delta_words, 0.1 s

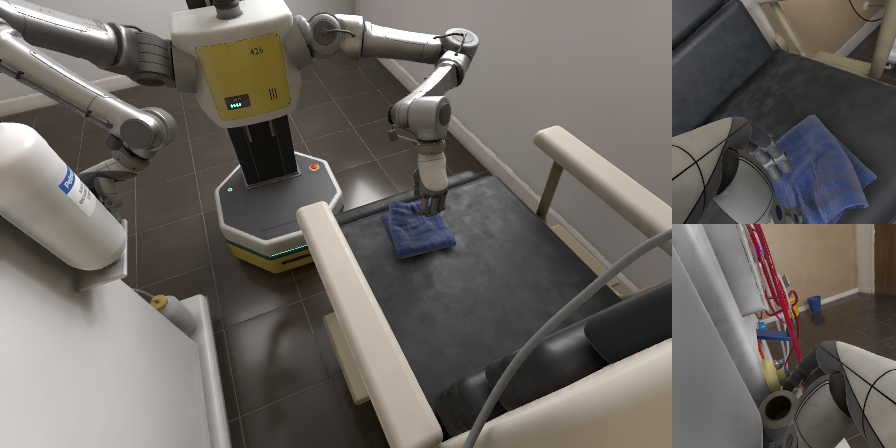R -506 498 392, -12 64 -76, -99 0 15, 39, tips 12 12 134, 16 89 135, 6 47 81, -11 43 71. L 193 675 588, -4 98 18, -19 -18 96, 40, tips 14 -23 134, 25 -79 136, 7 -79 135, -11 -79 131. Camera 1299, -4 79 61, 100 5 0

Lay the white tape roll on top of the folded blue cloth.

R right 0t500500500m500500500r500500500 L left 2 up 1 near 3 tipnear 9 tipright 2 open 1t500500500i500500500m500500500
